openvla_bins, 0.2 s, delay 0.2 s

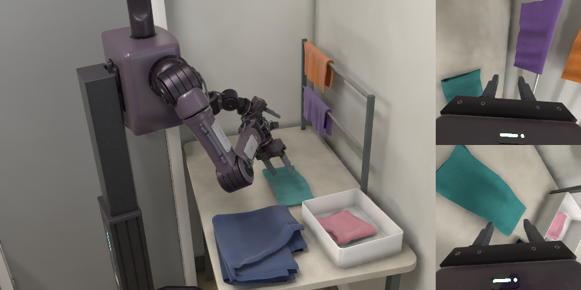R 232 92 1846, 51 80 32, 70 -17 -69, 66. L 220 -94 2010, 84 37 39, 50 -81 -30, 43. Base. Camera 1081, -7 -88 -47

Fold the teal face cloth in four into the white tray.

132 126 135 139 141 149 154 133 112 130 129 128 124 99 128 128 128
